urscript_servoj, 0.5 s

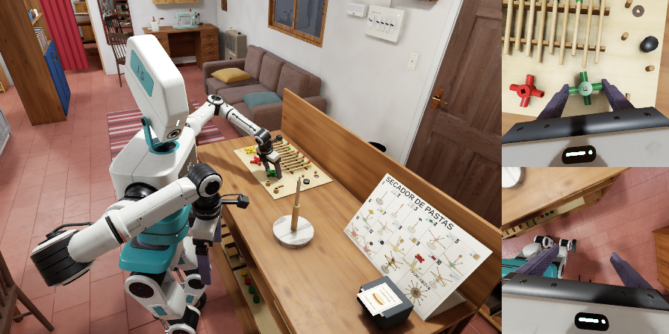R joints 0 116 31 122 -51 99 -137, 295 -327 290, 0 0 -100, 0 -100 0, 128. L joints 109 79 -125 112 66 -71 86, 437 467 25, 23 24 -94, 72 -69 0, 80. Torso joints 378. Base. Camera 449 -853 949, -8 82 -56, 99 11 1
servoj([-0.0046, 2.0276, 0.5476, 2.1265, -0.8918, 1.7323, -2.3980]) # right
rq_move(0) # right
servoj([1.8945, 1.3795, -2.1784, 1.9618, 1.1559, -1.2337, 1.4923]) # left
rq_move(95) # left
set_torso([0.378])
set_base([0.000, 0.000, 0.0000])

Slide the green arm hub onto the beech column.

servoj([1.9741, 1.2986, -2.0605, 2.0220, 1.2721, -1.4159, 1.5261]) # left
rq_move(115) # left
set_base([0.000, 0.000, -0.0002])
